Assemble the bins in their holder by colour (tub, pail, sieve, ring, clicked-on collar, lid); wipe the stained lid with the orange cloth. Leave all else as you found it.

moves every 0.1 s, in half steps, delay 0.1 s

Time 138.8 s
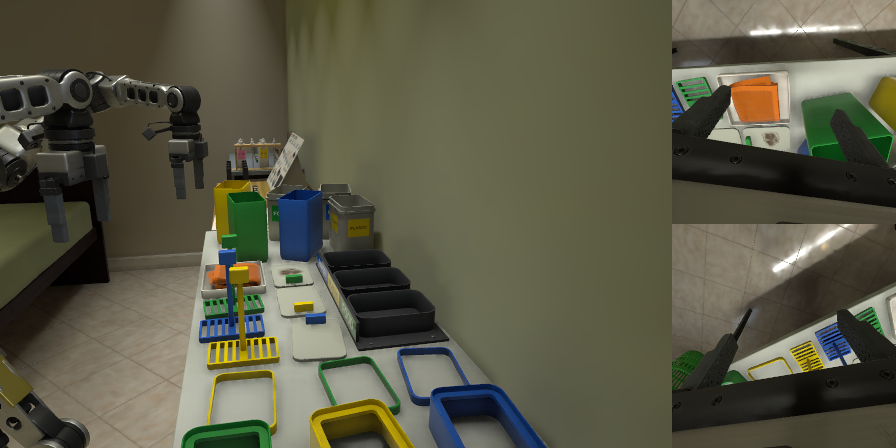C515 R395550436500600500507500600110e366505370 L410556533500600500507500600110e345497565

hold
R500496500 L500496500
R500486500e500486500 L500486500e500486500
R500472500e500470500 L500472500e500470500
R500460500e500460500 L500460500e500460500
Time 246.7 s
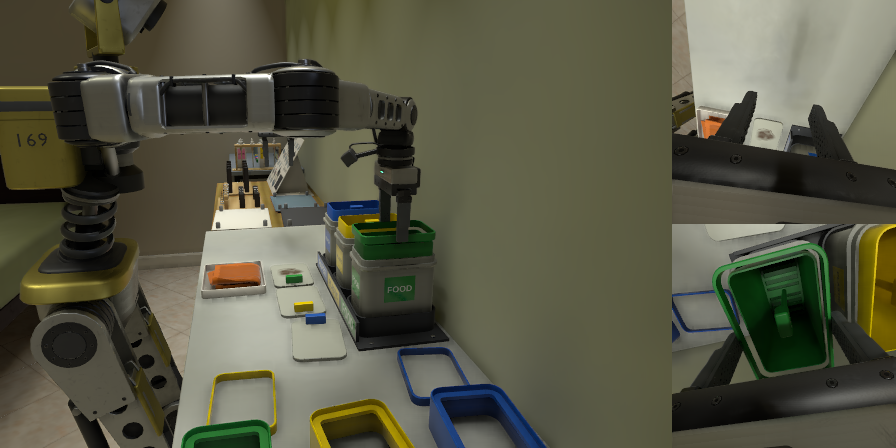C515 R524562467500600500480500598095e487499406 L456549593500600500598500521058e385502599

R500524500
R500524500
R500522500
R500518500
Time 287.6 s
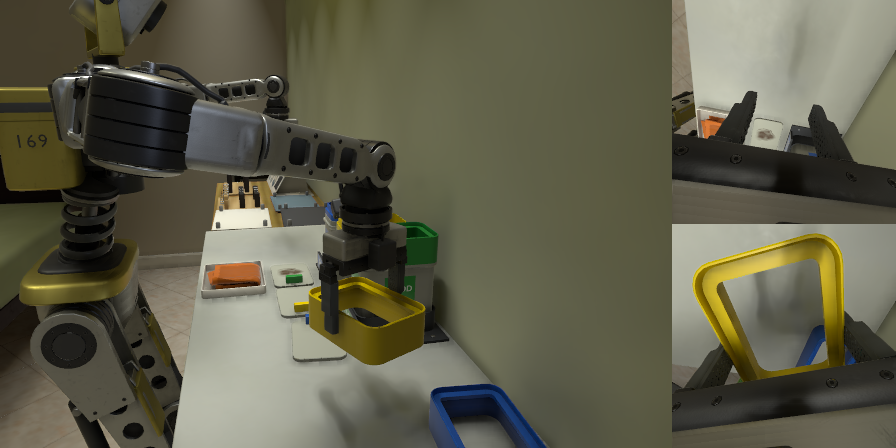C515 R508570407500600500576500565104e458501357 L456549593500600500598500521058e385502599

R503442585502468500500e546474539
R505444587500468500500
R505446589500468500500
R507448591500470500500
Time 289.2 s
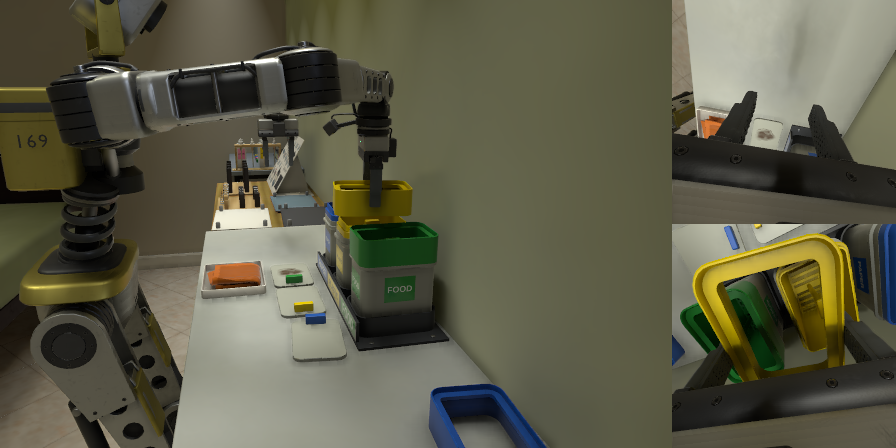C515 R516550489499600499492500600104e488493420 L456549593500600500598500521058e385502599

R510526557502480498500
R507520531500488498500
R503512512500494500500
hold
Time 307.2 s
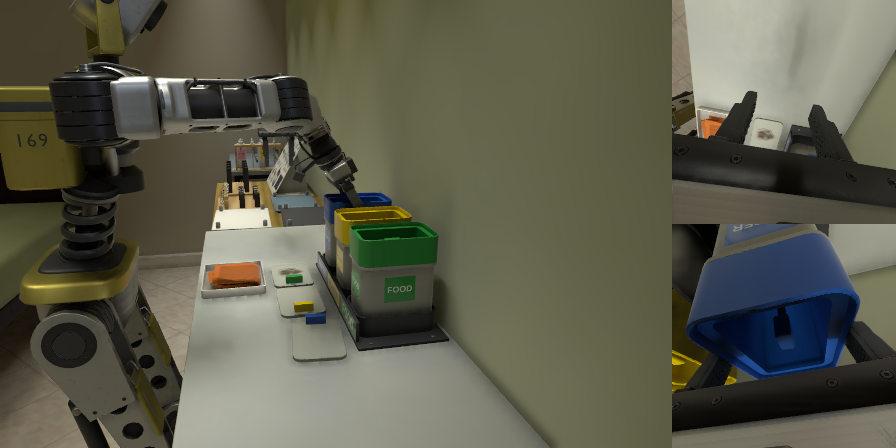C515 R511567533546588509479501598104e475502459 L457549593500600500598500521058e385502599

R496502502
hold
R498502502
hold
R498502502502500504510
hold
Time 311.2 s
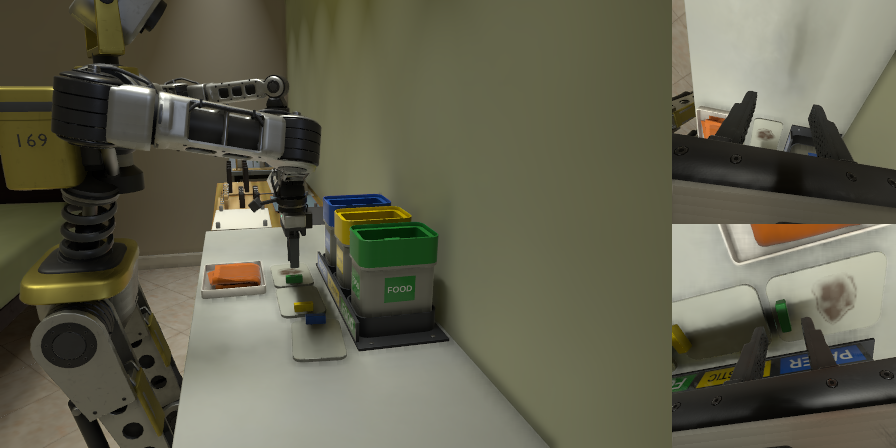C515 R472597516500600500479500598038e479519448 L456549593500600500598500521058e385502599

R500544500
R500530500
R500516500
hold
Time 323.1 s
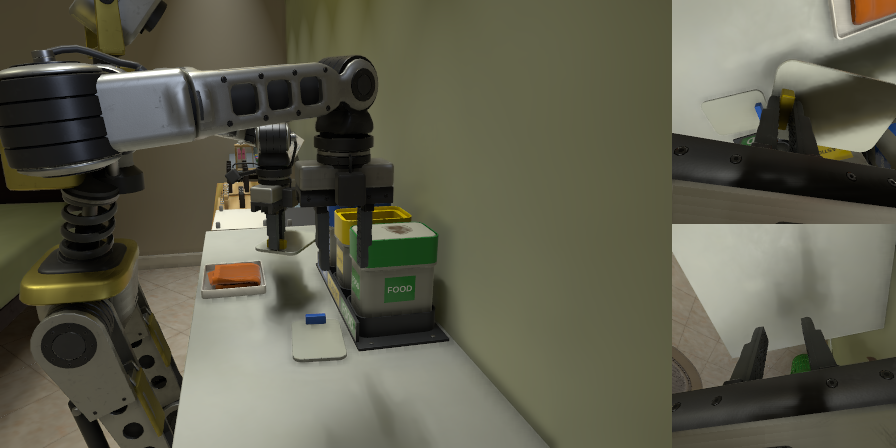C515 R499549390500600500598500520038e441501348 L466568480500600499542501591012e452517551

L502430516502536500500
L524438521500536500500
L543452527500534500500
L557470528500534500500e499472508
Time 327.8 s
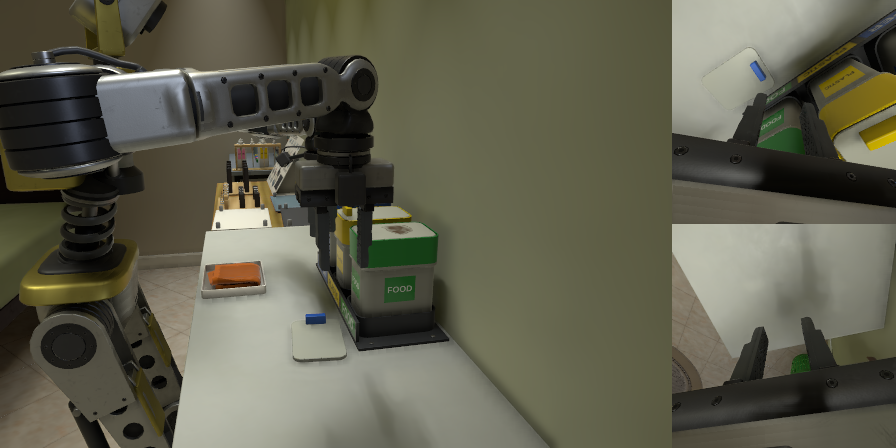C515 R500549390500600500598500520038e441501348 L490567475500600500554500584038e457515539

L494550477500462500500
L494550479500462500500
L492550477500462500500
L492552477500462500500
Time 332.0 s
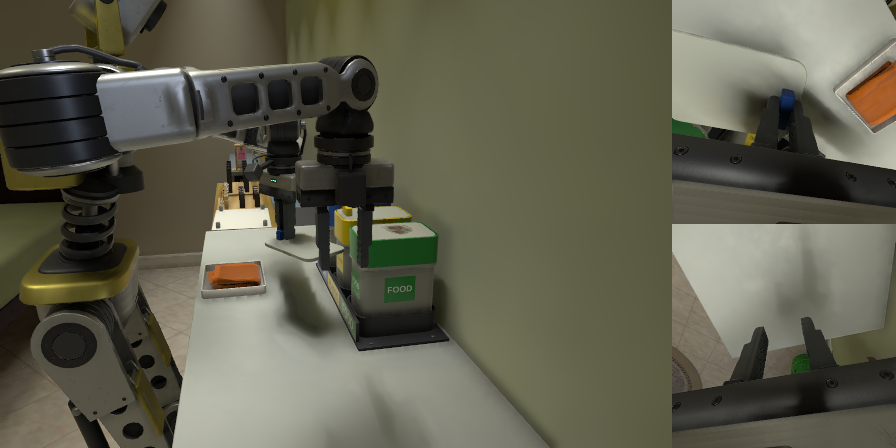C515 R500549390500600500598500520038e441501348 L471563480501600500428501569012e453517550

L496442554500466502500e489440551
L507450563500464500500e480442556
L519462568500464500500e474456556
L531476572500464500500
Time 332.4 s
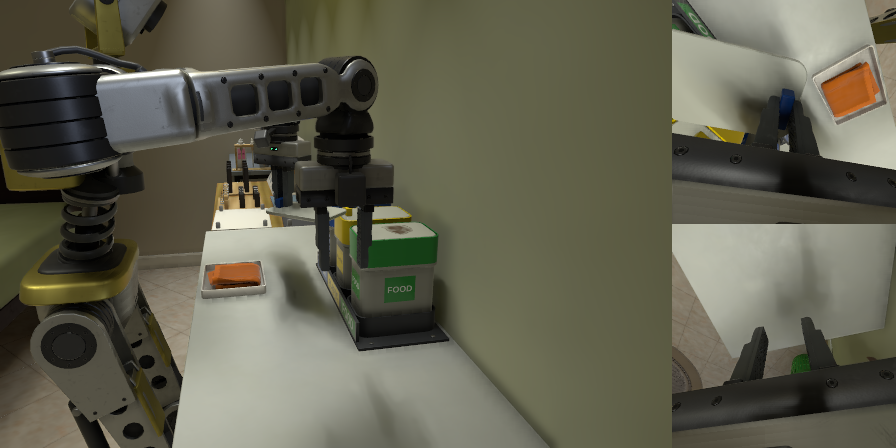C515 R499549390500600500598500520038e441501348 L471551491500600500414500550012e450507559

L539490570500464500500
L545498569500464500500
L547506569502466500500
L549512568502466500500
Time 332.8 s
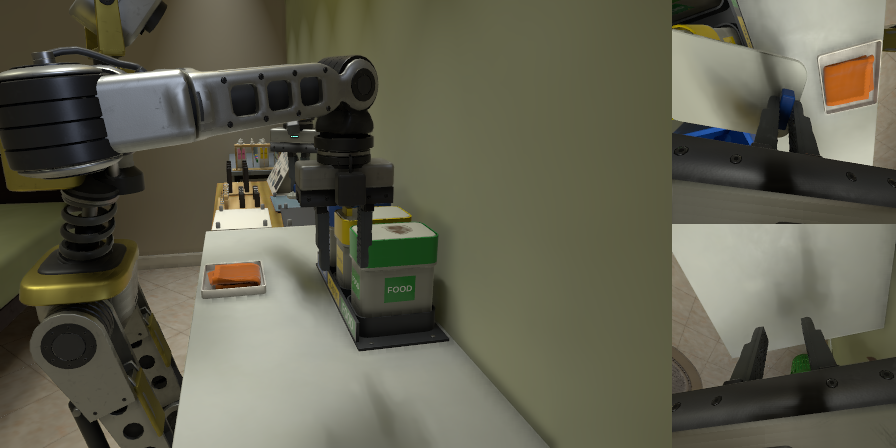C515 R499549390500600500598500520038e441501348 L480548508500600500402500521012e443505570

L549514566500464500500
L549514566500464498500
L546514563500466498500
L540516557500470498500
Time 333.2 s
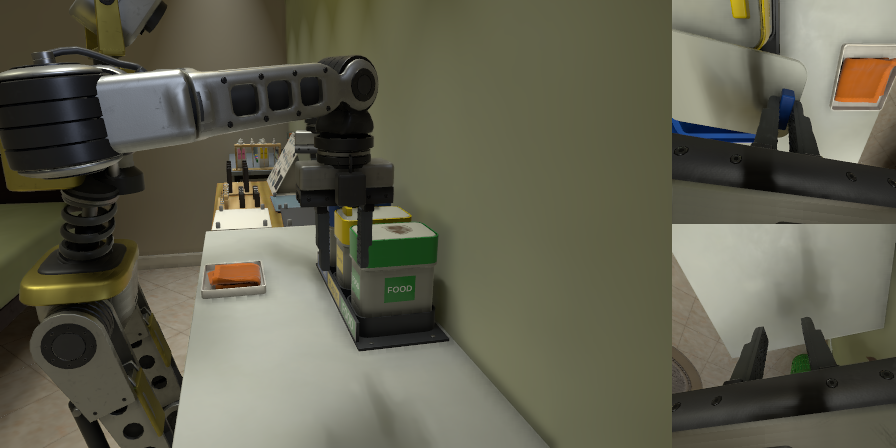C515 R500549390500600500598500520038e441501348 L490551521500600500400500497012e441506573

L530514539500478500500
L518512522502488500500
L507508507502494498500
L502502500
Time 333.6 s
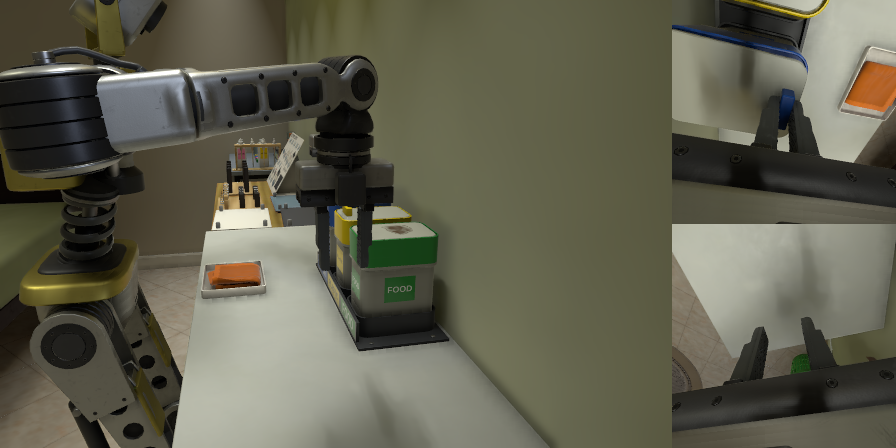C515 R500549390500600500598500520038e441501348 L497555531500600500402500480012e440508574

hold
hold
hold
L500504500
L500510500
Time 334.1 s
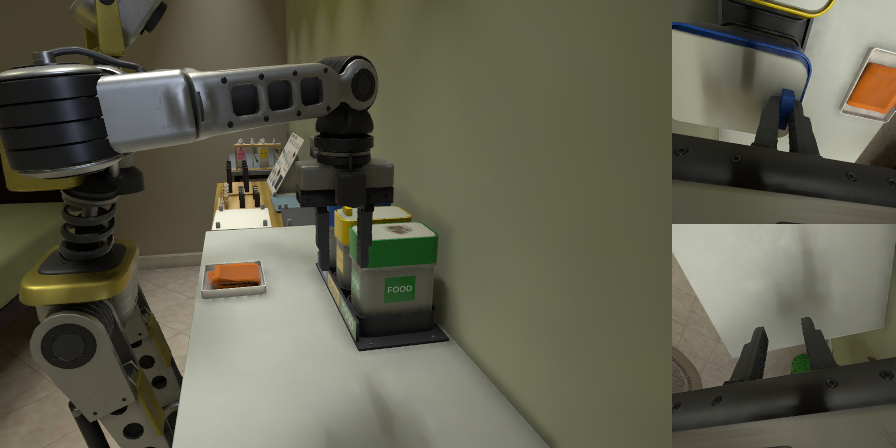C515 R499549390500600500598500520038e441501348 L497555531500600500402500479012e440508574

L498514500
L500516500
L500516500
L500514498
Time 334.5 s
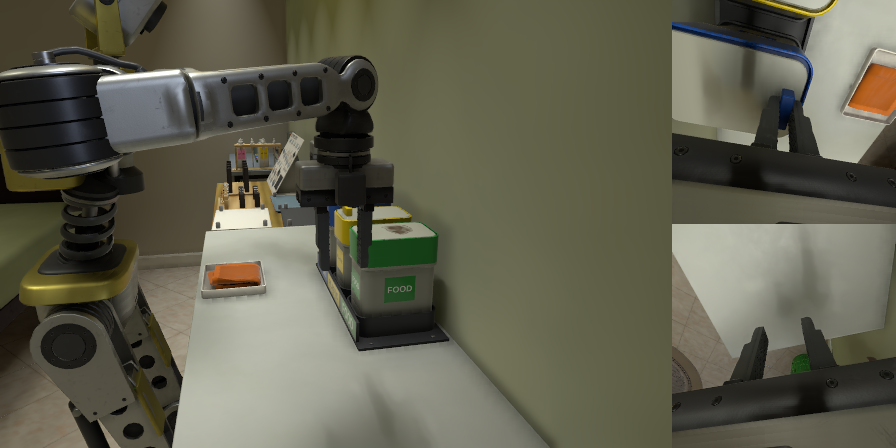C515 R499549390500600500598500520038e441501348 L497558531500600501402501479012e439509574

hold
hold
hold
hold
L502500500500500500526
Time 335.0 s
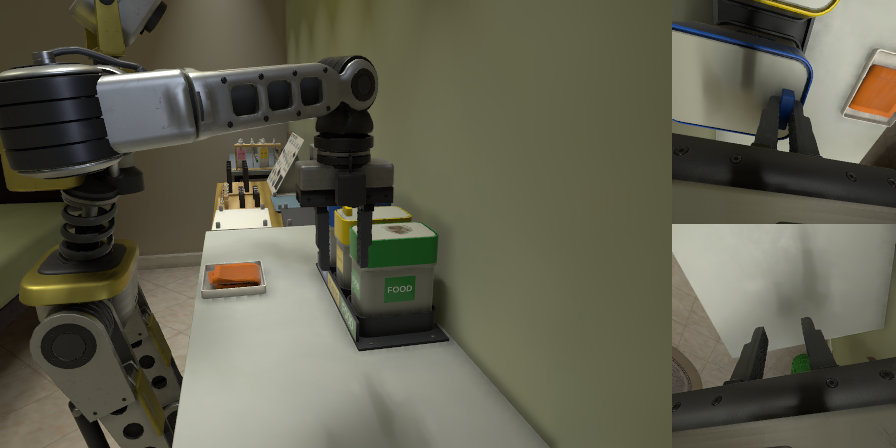C515 R499549390500600500598500520038e441501348 L496559530500600501402500479012e440510574

hold
L500500500
hold
hold
hold
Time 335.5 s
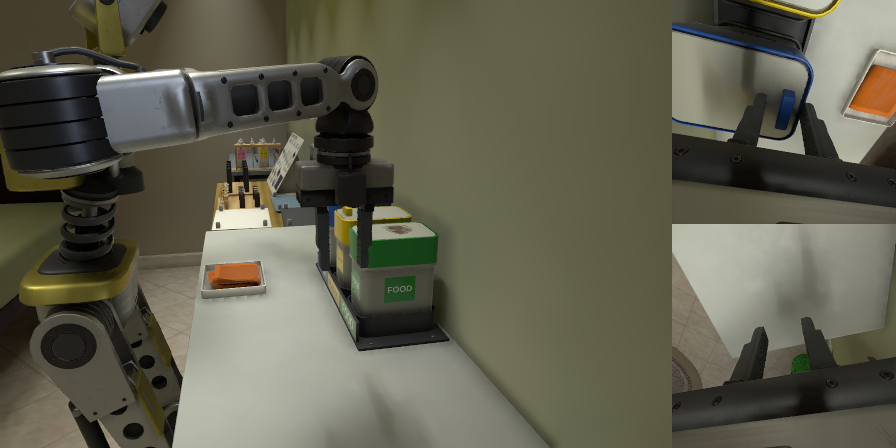C515 R499549390500600500598500520038e441501348 L497559530500600501402500479038e440510574

R495502514 L500488500e500486502
R485506529 L498476504
R472514553 L485470525
R462520574 L469472547
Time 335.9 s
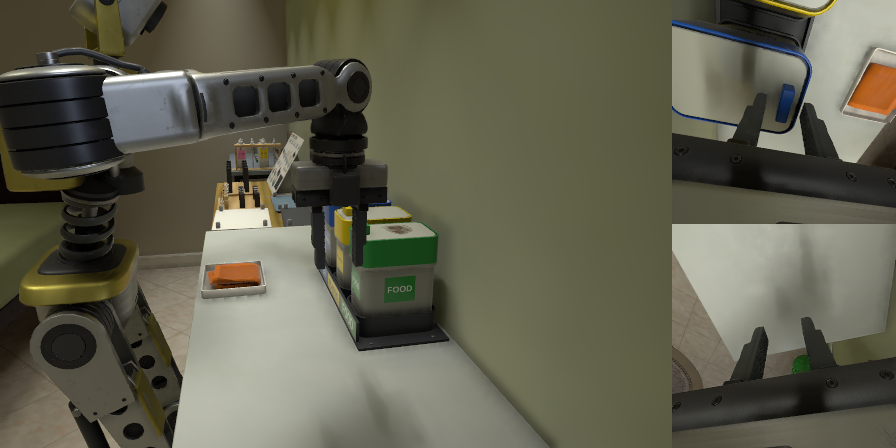C515 R496550397500600500598500520038e443501348 L495555532500600501402500479038e438507576

R457526588 L457480568
R454528592e542494522 L449490579
R454530594e553488532 L447494583
R454530594 L445494583
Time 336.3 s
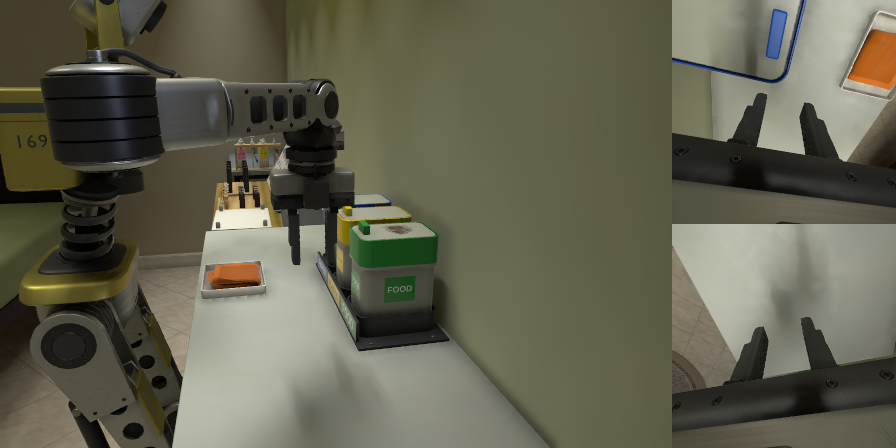C515 R486556417500600500598500520038e452500353 L485552549501600500402501479038e424506587

R454530594 L445494583
R454528594502500502532 L447492583
R454528592 L447492583
R454528594 L447494583
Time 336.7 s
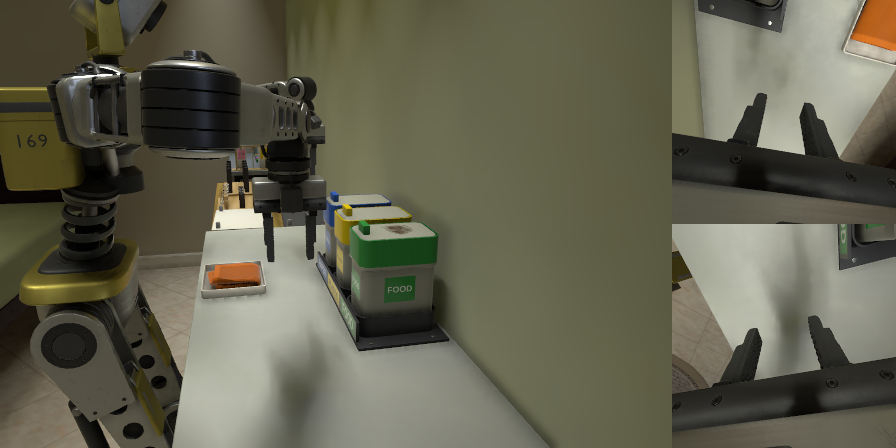C515 R476563437500600500598500520070e468500366 L473550567501600500402501479038e407505595

R454528594 L447494583
R454528594e564512601 L447492583
R454528594e555516610 L450494577
R454528594e544522619 L454496570
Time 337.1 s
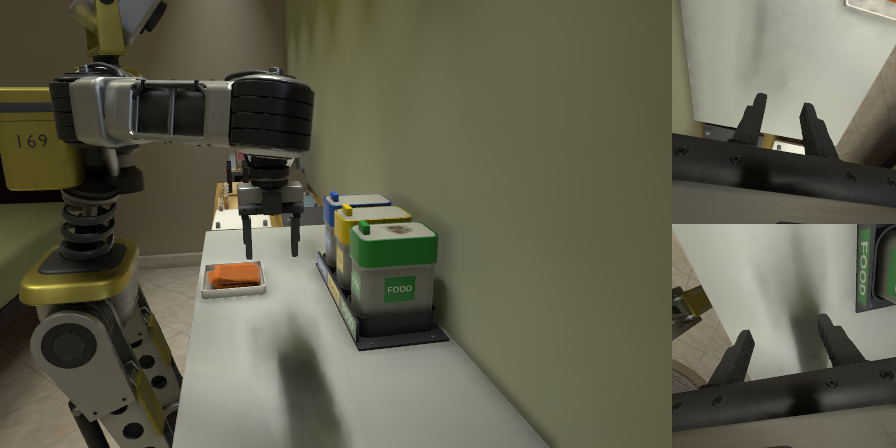C515 R466569458500600500598500520070e483503389 L461549585500600500402500479038e391504599

R454528594e532526618 L469500551
R454528592500498500500e522524617 L481502530
R454526592 L493502513
R454526594
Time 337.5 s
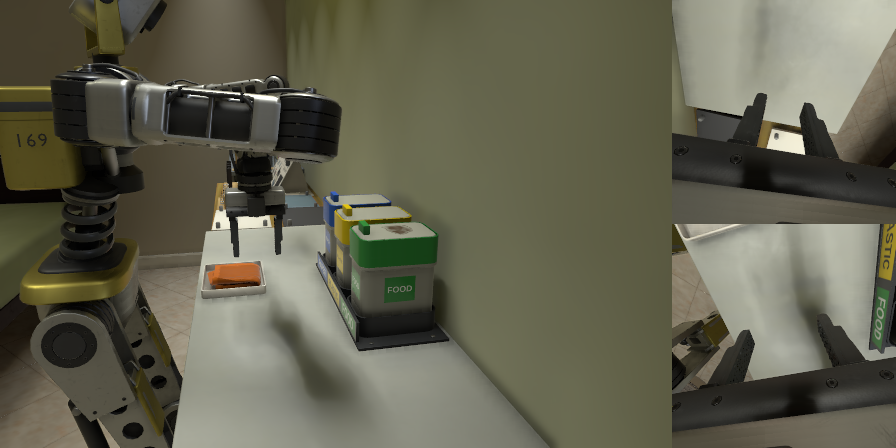C515 R456576479500600499598500521070e488509416 L456549593500600500402500479038e385504599

R454526594 L500498500
R452528593
R454528594
R454528592
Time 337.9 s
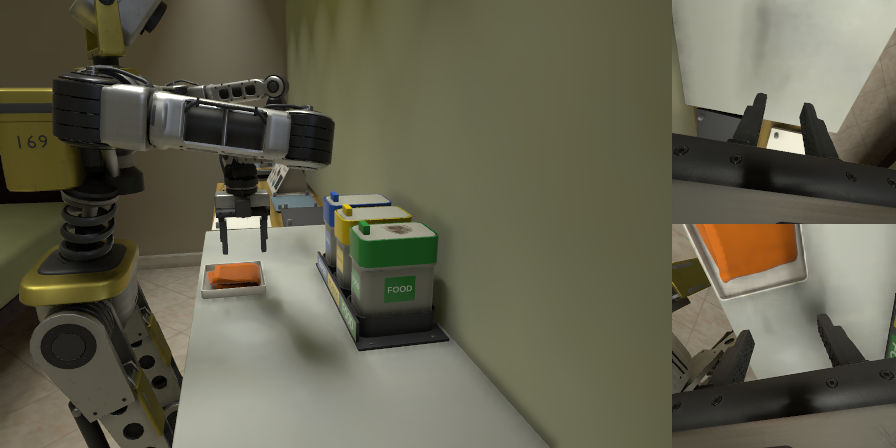C515 R447581497500600499598500521070e485514434 L456549593500600501402500479038e385504599

R457526588
R461524582
R472520559
R482514536
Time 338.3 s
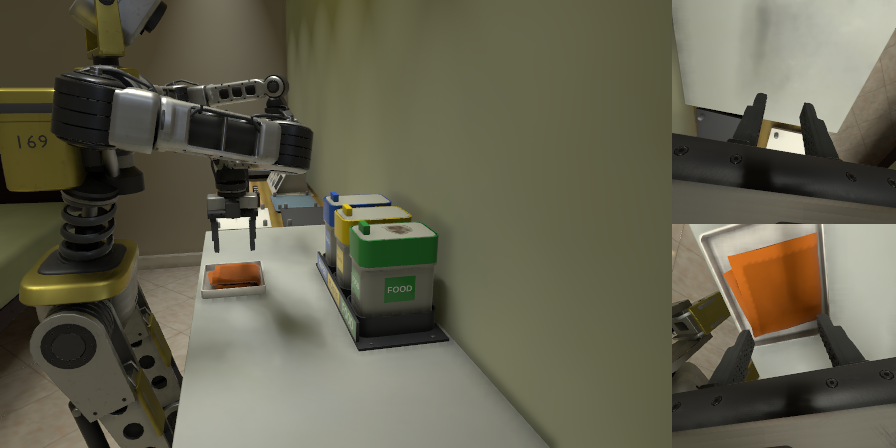C515 R437587517500600499598501521070e474520457 L456549593500600501402500479038e385504599

R494508517
hold
R500500498
hold
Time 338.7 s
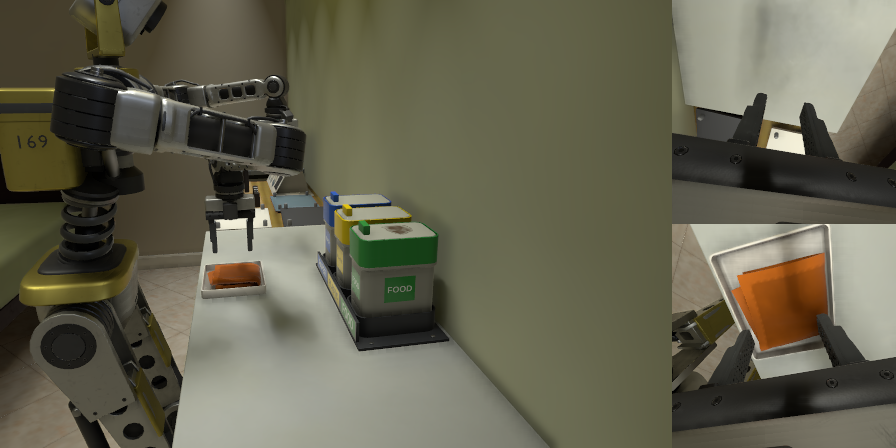C515 R436588519500600500598500521070e473521459 L456549593500600501402500479038e385504599

R500502500
R502514500
R500528500
R500544502
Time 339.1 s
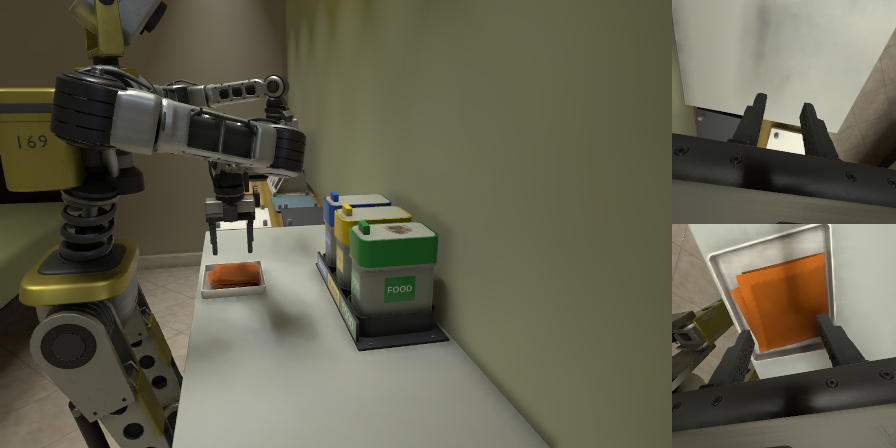C515 R436591519500600500598500521070e472522459 L456549593500600501402500479038e385504599

R502554502
R500552500
R500544500
R500536500
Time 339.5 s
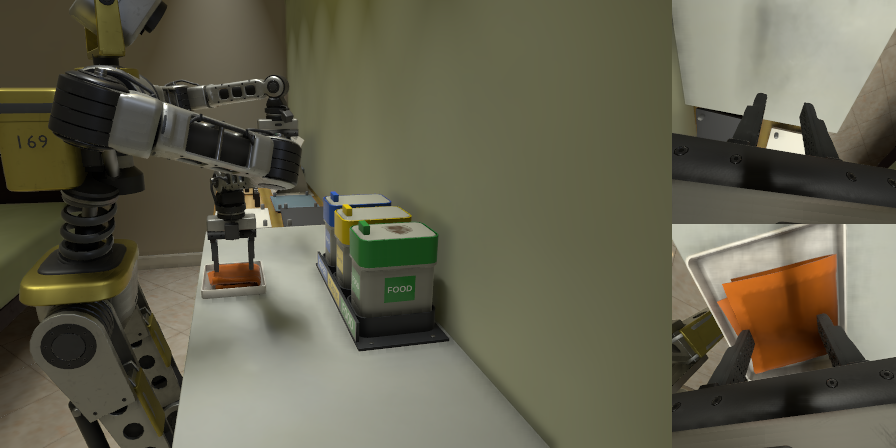C515 R436602519500600500598500521070e470528459 L456549593500600501402500479038e385504599

R500528500
R500518500
hold
R500510500
hold
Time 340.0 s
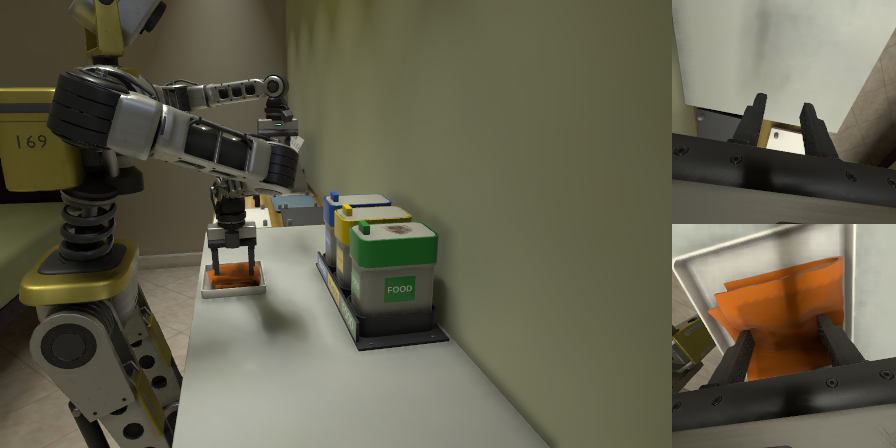C515 R436605519500600500598500521070e469529459 L456549593500600501402500479038e385504599

R500510500500500500490
R500510500500500500490
R500510500500500500490
R500510498500500500490
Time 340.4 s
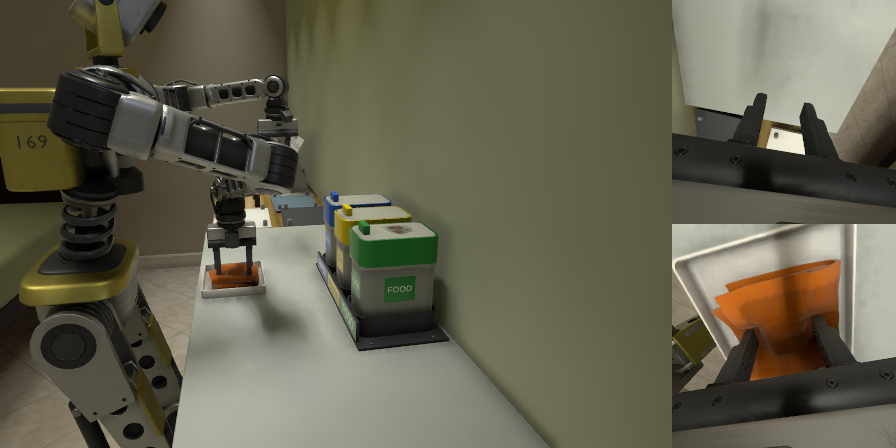C515 R436605520500600500598500521060e469529459 L456549593500600501402500479038e385504599

R500510498500500500490
R502510498500500500490
R502510498500500500490
R502510498500502500490
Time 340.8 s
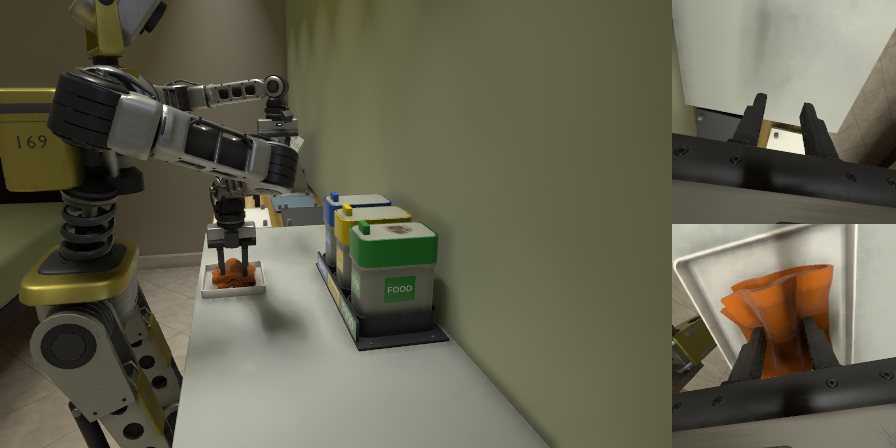C515 R436605520500600500598500521041e469529459 L456549593500600501402500479038e385504599

R502510498500502500490
R502510498500500500490
R502510498498500500490
R502510498498500500490
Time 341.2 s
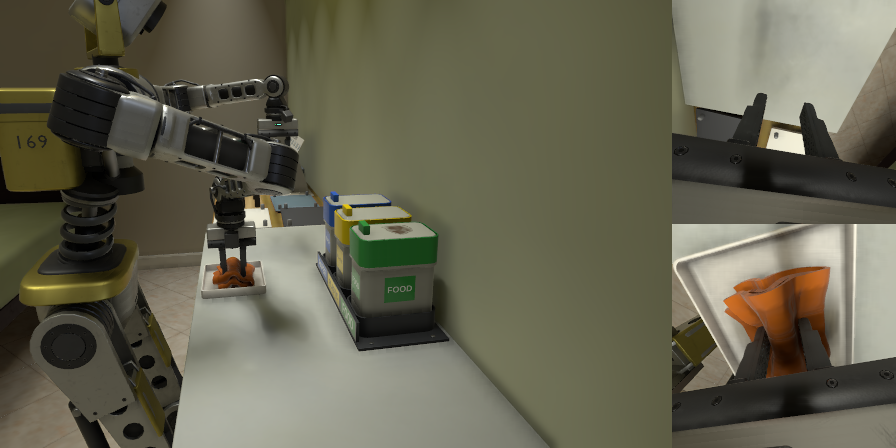C515 R436605520500600501598500521025e469529459 L456549593500600501402500479038e385504599

R502510496500500500490
R502510496500500500490
R502512496498502500490
R502512496498502500490
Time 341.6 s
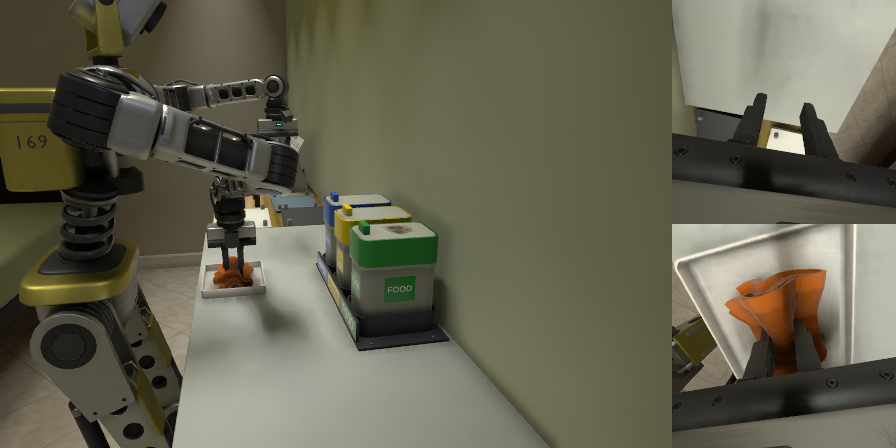C515 R436605520500600501598500521019e469529459 L456549593500600501402500479038e385504599

R502512496498500500491
R502512496500500500491
R502512496500500500491
hold
hold
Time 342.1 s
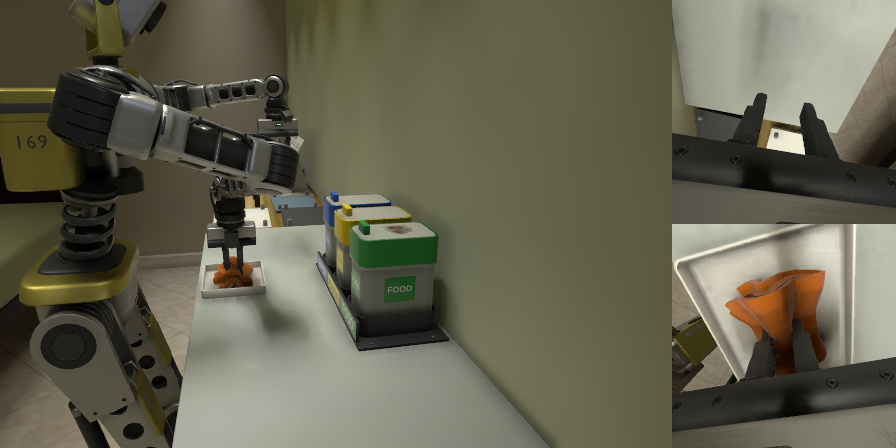C515 R436605520500600501598500521018e469529459 L456549593500600501402500479038e385504599

R502496496
R502478496
R509450495
R519422490
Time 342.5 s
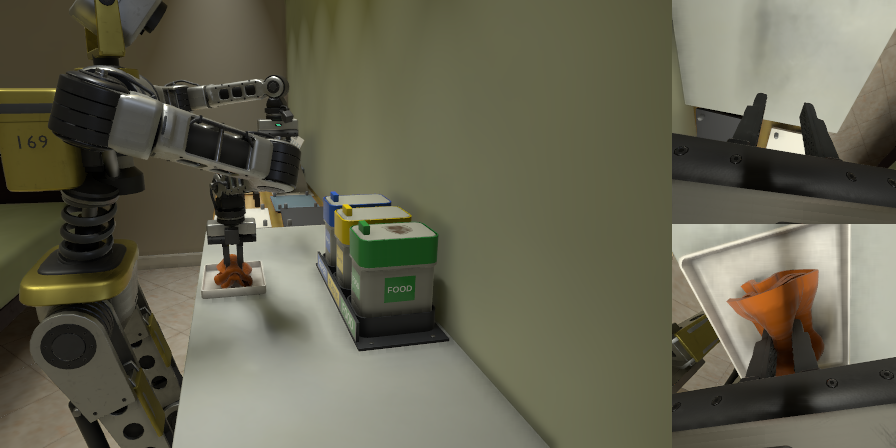C515 R437601519500600501598500521017e470528459 L456549593500600501402500479038e385504599

R539416476
R560422464
R569426457
R569428457
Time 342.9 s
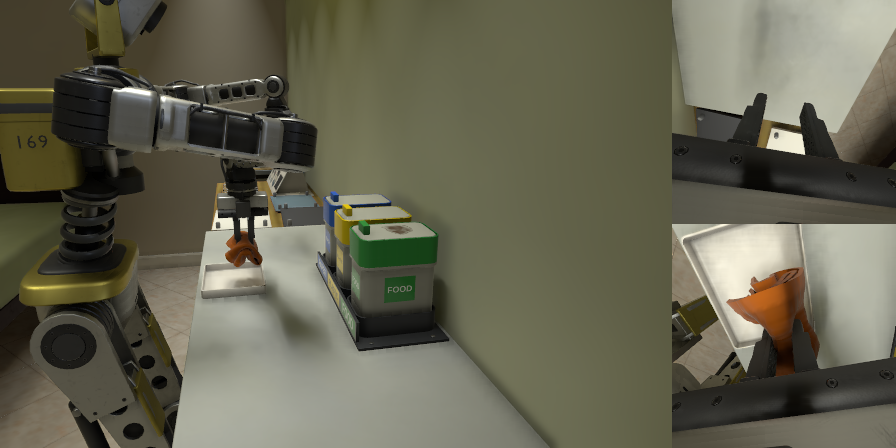C515 R448581512500600501598500521017e480515448 L456549593500600501402500479038e385504599

R571430457
R571432457
R573434457
R575436456498500500500
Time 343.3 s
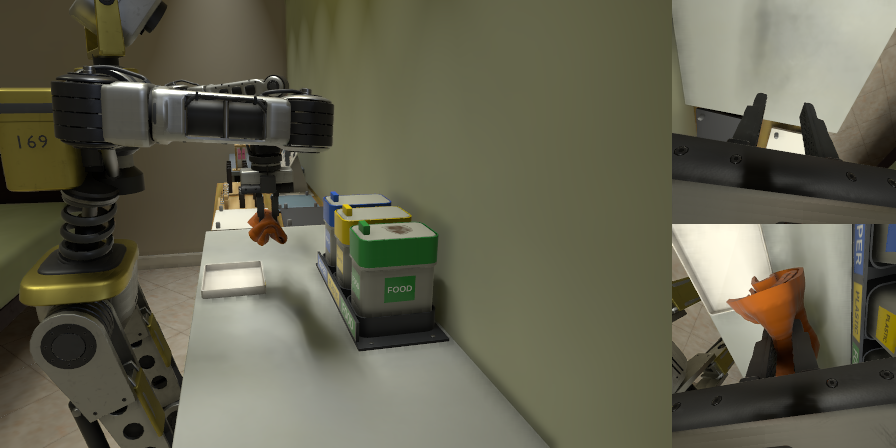C515 R464566502500600501598500521017e486506434 L456549593500600500402500479038e385504599

R577440454
R579444452
R582450450
R584454450
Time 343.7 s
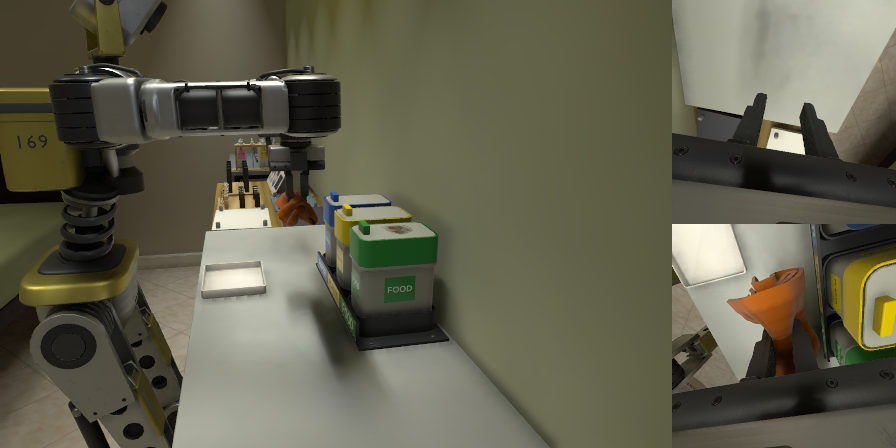C515 R482553492500600501598500521017e488499420 L456549593500600501402500479038e385504599

R586460451
R588464449
R590472447
R592476445
